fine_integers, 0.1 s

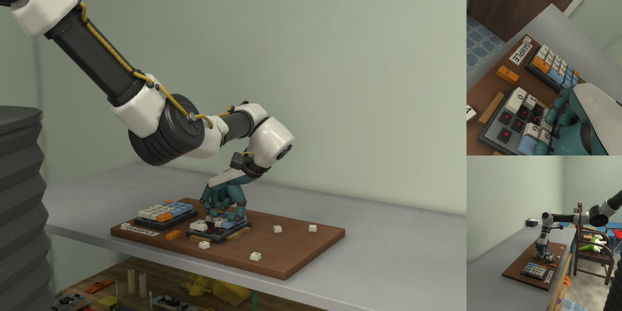R 454 -363 46, 2 6 -100, 35 93 6, 14, tips 17 26 106, 17 68 108, 7 43 74, -10 40 66, -22 39 60. Base. Camera -771 -684 485, 95 23 -22, 23 -97 -1
45416,-36261,4646,5588,30837,901,1425,1737,2625,10610,1737,6776,10776,661,4324,7384,-978,4028,6581,-2174,3871,5983,0,0,0

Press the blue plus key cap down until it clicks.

45348,-36216,3839,5590,30835,890,1431,1660,2598,10656,1759,6787,10784,663,4325,7395,-981,4031,6631,-2155,3865,5985,1,1,-3
